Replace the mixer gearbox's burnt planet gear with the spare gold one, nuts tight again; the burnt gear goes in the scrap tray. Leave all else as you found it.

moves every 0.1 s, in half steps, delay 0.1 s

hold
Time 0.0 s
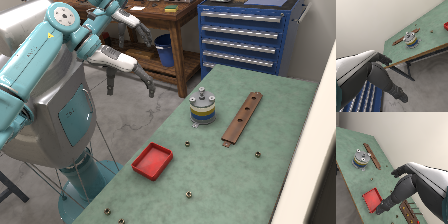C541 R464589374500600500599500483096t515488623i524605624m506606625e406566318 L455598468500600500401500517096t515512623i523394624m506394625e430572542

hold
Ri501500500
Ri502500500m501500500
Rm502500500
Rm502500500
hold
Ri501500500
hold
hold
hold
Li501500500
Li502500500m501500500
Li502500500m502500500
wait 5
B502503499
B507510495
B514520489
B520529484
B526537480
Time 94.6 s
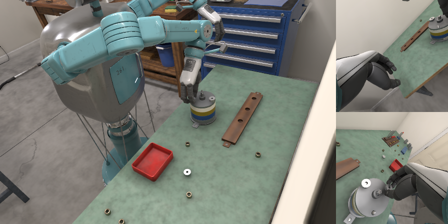C541 R506627408499600500452500412015t514531625i524561626m506560625e465557389 L534612487500600500421500561027t515474625i523432626m506432626e507574574

R499500499500384500500t501514497i499493498
R500500500500382500500t501515496i499492498e448476438
R499500499500382500500t501516495i499491497m500496498
R499500499500382500500e432494420
R499500499501382501500t500515495i498491497m500495498
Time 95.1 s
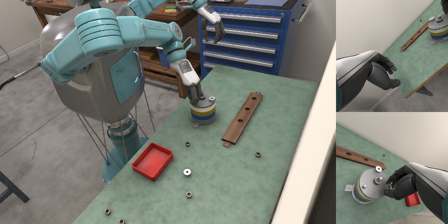C541 R505627408500600499548500412014t515531625i524561626m506560625e454550376 L534612487500600500421500561027t515474625i523432626m506432626e506574574

R499500499500408500500
R499500499501454499500
hold
hold
R499500499500500500500
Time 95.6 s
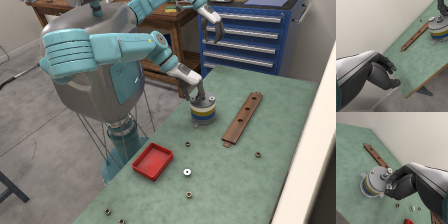C541 R505627408500600500591499458014t515532624i524562626m506560625e442553362 L534612487500600500421500561027t515474625i523432626m506432626e506574574

hold
hold
R500498500t500513496i498490497e500492506
R500496500
R499494499
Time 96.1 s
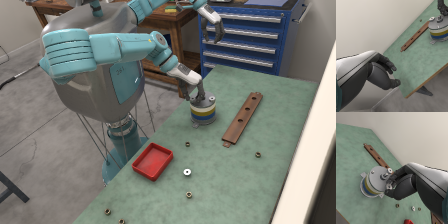C541 R505627408501600499591499459014t515532624i524562626m506560625e442552363 L534612487500600500421500561027t515474625i523432626m506432626e506574574

R499490499
R500484500
R500478500
R500476500
R497484500t502508498i499495498
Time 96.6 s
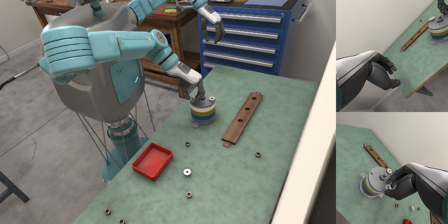C541 R506625408501600499591499458007t514537623i524558625m506559625e441551363 L534612487500600500421500561027t515474625i523432626m506432626e506574574

R501492499t502503499i500499500m500498499
Rt500492503i501503502m501502502
Rt500496503i501500502m501499502
Ri501498501
Rt500502501i500495500m500496501
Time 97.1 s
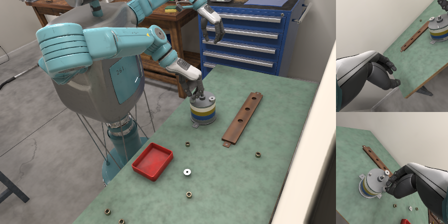C541 R505622407500600500591499458002t515539623i524555625m507556625e440550363 L534612487500600500421500561027t515474625i523432626m506432626e506574574

Rt500504500m500496500
Rt500504499i499498499m499498499
Rt501509497i499495498m499496498
Rt501511496i498494498m499495497
R501504501t501505498i499499500m500499499
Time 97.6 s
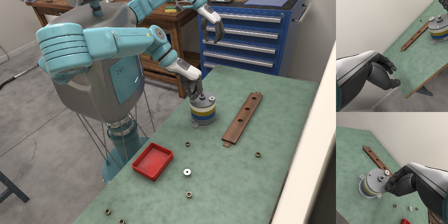C541 R505622408500600500591499458000t515543624i524551625m506551625e440550363 L534612487500600500421500561027t515474625i523432626m506432626e506574574

R501510501t500492500i501510501m501510500
R501508501501500501500t500483501i501517501m501517501
R499504501t500482501i501517500m500516501
hold
Ri499504499
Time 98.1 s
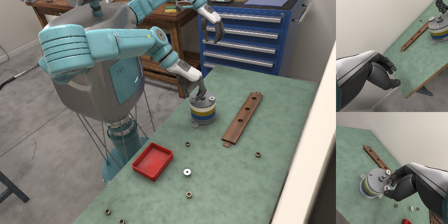C541 R505624408500600500591500458025t515527624i524567626m507568625e441551363 L534612487500600500421500561027t515474625i523432626m506432626e506574574

hold
hold
hold
R501500501
hold
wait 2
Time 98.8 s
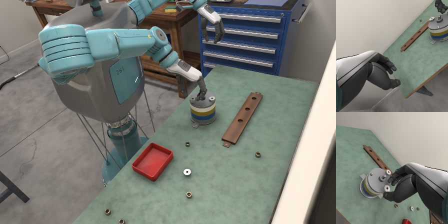C541 R506624408500600500591500458030t515524624i523569625m506570625e441551363 L534612487500600500421500561027t515474625i523432626m506432626e506574574

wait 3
R500490500500512500500t500502500m500499500
R500484500499526499500t501507499i500498500m500497499
R501486501499546499500t500502500i501500500m500499500
R500494500500564500500t500507499i500497500m500496499e540480551
R503498500500582500500t500498500i500499500m500500501
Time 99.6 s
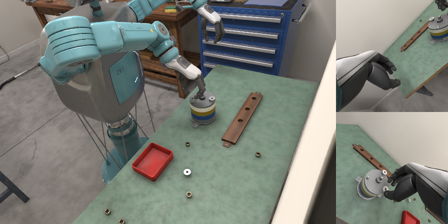C541 R506621408500600500578500437025t515528624i524568625m506568625e444549367 L534612487500600500421500561027t515474625i523432626m506432626e506574574

R503498500500592500500
R500500500499594501500m500501500e552502565
R500500500499596501500
R500500500500596500500
R501500501500592500500e535520542
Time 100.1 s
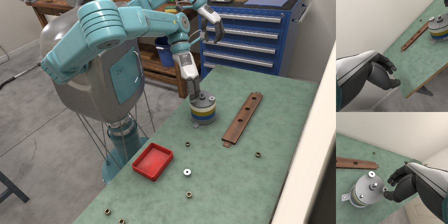C541 R506621408500600500505500400026t515527624i524567625m506567625e457548383 L534612487500600500421500561027t515474625i523432626m506432626e507574574

R500502500500580500500
R500504500500566500500
R500512500500546500500
R500520500499526499500
R500526500
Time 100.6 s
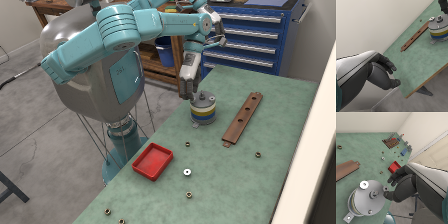C541 R506623408500600500448500415026t515526624i524567625m506567625e464553390 L534612487500600500421500561027t515474625i523432626m506432626e506574574

R500524500500502500500
R500518500
Rt500502500i500498500m500498500
Rt500504500i500496500m500496500
R500500500i500496500m500496500
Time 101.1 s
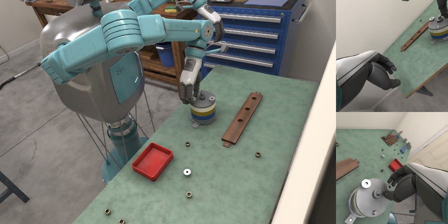C541 R506627408500600500446500416024t515527624i524566625m506566625e465556390 L534612487500600500421500561027t515474625i523432626m506432626e506574574

Rt500503500i500496500m500496500
Rt500503500i500496500m500496500
Rt500498500i500501500m500496500
Rt500502499i500499499m500499499
Rt501509497i499496498m500497498
Rt501511497i499494498m500496497
Ri499495499m500495498
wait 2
R500500500500454500500e488480495
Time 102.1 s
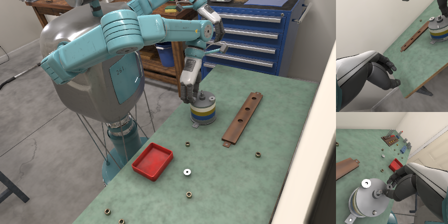C541 R506627408500600500446500416015t516531623i524562625m506561625e465556390 L534612487500600500421500561027t515474625i523432626m506432626e506574574

R500500500500406500500
R500498500500384500500
R500498500500382500500t500510497i499494498e454472446
R500498500500384500500t500511497
R500498500500384500500m500495498e439488427
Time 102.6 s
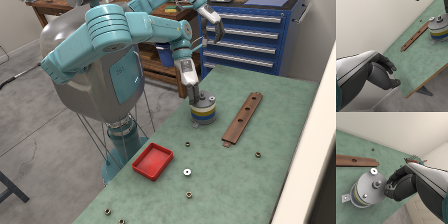C541 R506627408500600500518500402015t516531623i523562625m506561625e458550383 L534612487500600500421500561027t515474625i523432626m506432626e506574574

R500498500500384500500
R500498500500390500500e427510419
R500498500500430500500
R500498500500474500500
R500500500500496500500
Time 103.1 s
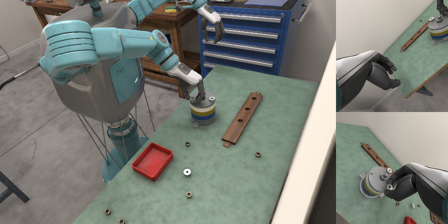C541 R506627408500600499590499456015t515532623i523562625m507561625e443550365 L534612486500600500421500561027t515474625i523432626m506432626e506574574

hold
hold
hold
R500498500
hold
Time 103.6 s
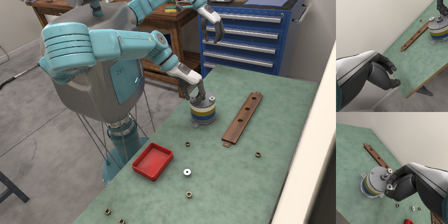C541 R506627408500600499591499458015t515532623i523562625m507561625e442550364 L534612487500600500421500561027t515474625i523432626m506432626e506574574

hold
R500498500
hold
R500496500
hold
R500496500
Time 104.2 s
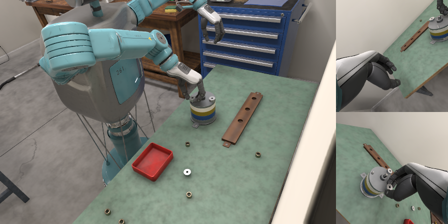C541 R505626408500600499591499458015t515532623i523562625m507561625e442550364 L534612487500600500421500561027t515474625i523432626m506432626e507574574

R500494500
R500490500
R500486500
R500486500
R500486500
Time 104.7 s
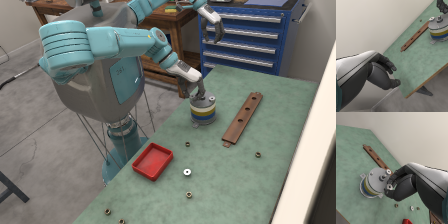C541 R505624408500600499591499458015t515532623i523562625m507561625e441549364 L534612487500600500421500561027t515474625i523432626m506432626e507574574

hold
hold
hold
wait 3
R499484492501498501500t502510497
R500472479
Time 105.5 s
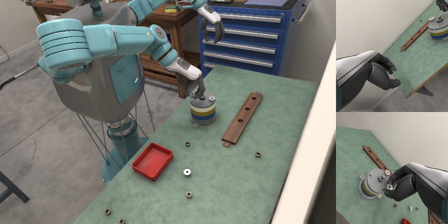C541 R505622408500600499591499458015t515532623i523562625m507561625e440548364 L534612487500600500421500561027t515474625i523432626m506432626e506574574

R498476448500494500500
R497490419500490500500e438516453
R495502397500488500500e426530445
R495512386500486500500e425542446
R494528383500486500500e432566447
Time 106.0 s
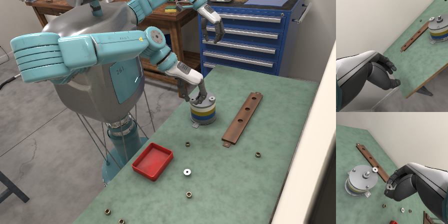C541 R505618392500600500593500464015t516531623i523562625m507561625e428551355 L534612487500600500421500561027t515474625i523432626m506432626e506574574

R496542387500486500500e439572454
R495562400500488500500e451570465
R496576414499490499500e469568475
R498588439499494499500e486554482
R498588463500496500500
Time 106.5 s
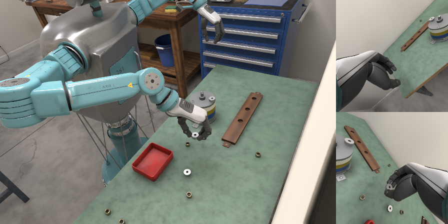C541 R504631365500600501597500475015t516531623i523562625m507561625e413569344 L534612487500600500421500561027t515474625i523432626m506432626e506574574

R498572482
R500552494
R500534500499500499500e503524497
R500524500e500522497
R500512500e503514500
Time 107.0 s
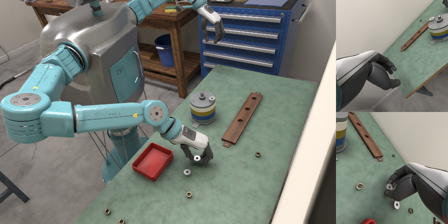C541 R504648359500600500597500477015t516531623i523562625m507561625e414577343 L534612487500600500421500561027t515474625i523432626m506432626e506574574

hold
Rt500511498m499496499
hold
hold
Rt500505498i500497499m500498499
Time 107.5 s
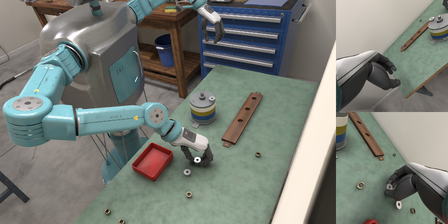C541 R504650359500600500597500477015t515532624i523562625m506561625e414579342 L534612487500600500421500561027t515474625i523432626m506432626e506574574

R500498500t501500500i500499500m501500500
Rt501499500i500501500m501501500
Rt500498500i500502500m500501500
Ri500502500m500502500
Rt500497500i500503500m500503500
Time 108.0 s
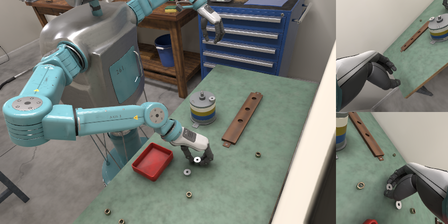C541 R504650359500600500597500477019t516530624i524563625m506563625e414579342 L534612487500600500421500561027t515474625i523432626m506432626e506574574

Rm500503500
R500496500t500499500m500503500
R500480500t500499500
R500462500i500501500
R502440504500506500500
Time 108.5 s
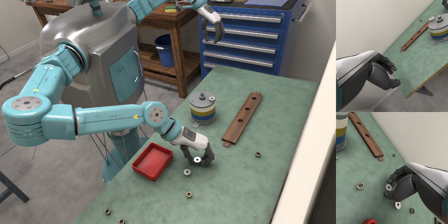C541 R504648359500600500597500477024t516527624i524566625m506567625e414578342 L534612487500600500421500561027t515474625i523432626m506432626e506574574

R505426512500516500500
R512418529500534500500e526460510
R518420546501552501500e555448522
R525434557500566500500e581444535
R525450562500574500500e599448548
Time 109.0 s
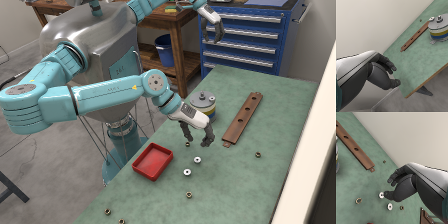C541 R506629365500600501589500455026t516527624i524567625m506567625e418569345 L534612487500600500421500561027t515474625i523432626m506432626e506574574

R526462564499578501500e607454560
R528470568500582500500e611460574
R527480569500582500500e611476586
R528484568500582500500e606488594
R527490569500584500500e594488602
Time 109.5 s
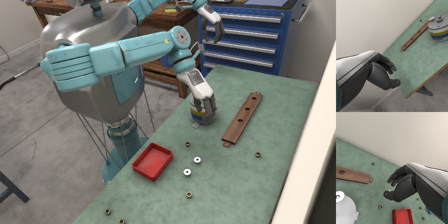C541 R513619382500600500538500408026t516527624i524567625m506567625e445559362 L534612487500600500421500561027t515474625i523432626m506432626e507574574

R527494569500584500500e586490614
R527496569500582500500e575504612
R528502565500580500500e566520609
R526508558500570500500e554536593 Le500498500
R520518547500556500500
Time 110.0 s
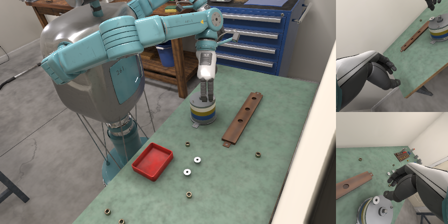C541 R520618400500600500464500407026t516527624i524567625m506567625e466559390 L534612487500600500421500561027t515474625i523432626m506432626e507574574

R511530526500532500500
R505538510499514499500
R501538501e505528497
R500530500e504530490
R501518499
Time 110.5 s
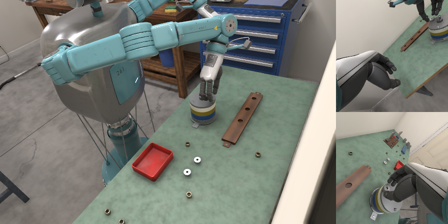C541 R522626407500600500440500420026t516527624i524567625m506567625e473569400 L534612487500600500421500561027t515474625i523432626m506432626e506574574

Rt500503500i500498500m500497500
R500502500t500505500i500496500m500495500
Rm500495500
Rt499504500i500496500m500495500
Rt499499500i500496500m500498500
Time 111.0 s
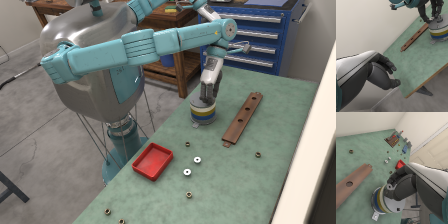C541 R522628407500600500440500420018t516530624i524564625m506563625e473571399 L534612487500600500421500561027t515474625i523432626m506432626e506573574

Ri500498500m500500499
Rt501508498i499498499m500496498
Rt501516496i499494498m500493497
Rt501514496
Ri499494498
Rm499493497
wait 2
R500500500500484500500
R500500500500468500500
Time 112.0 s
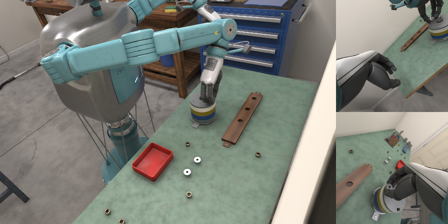C541 R522628407500600500440500420015t515532624i524562625m506561625e473571399 L534612487500600500421500561027t515474625i523432626m506432626e506573574

R500500500500456500500e487474478
R500500500500446500500e485462478
R500500500500436500500
R501500499500426500500t500513496i499493498m500493498e474462460
R501500499501410501500t500514496i499492498
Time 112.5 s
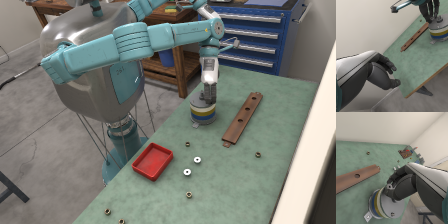C541 R522628407500600500479500402015t516532624i524562625m506561625e469564393 L534612487500600500421500561027t515474625i523432626m506432626e506574574

R500500500501398501500t500516495m500492497
R500500500503390500500t501518494i498491497m500491496
R500500500501390499500
R500500500500390500500
R500500500500390500500e437514423
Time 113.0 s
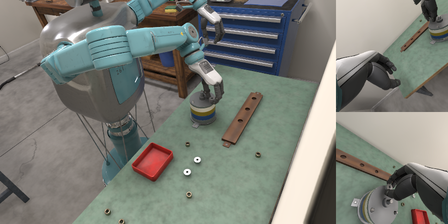C541 R522628407500600500565500424014t515532624i523561625m506560625e458559374 L534612487500600500421500561027t515474625i523432626m506432626e506574574

R500500500501390501500
R500500500501394501500
R500500500500402500500e458522457
R500500500501412499500
R500500500501420499500
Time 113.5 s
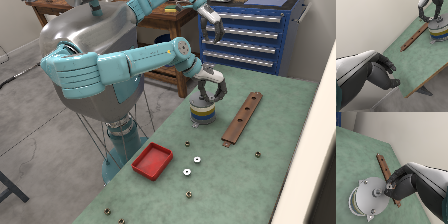C541 R522628406499600500600501510014t515532624i523562625m506561625e443564358 L534612487500600500421500561027t515474625i523432626m506432626e506573574

R500500500500420500500e502554486
R500500500499420499500e514578491
R500500500499414499500e527592503
R500500500500402500500
R500502500500392500500
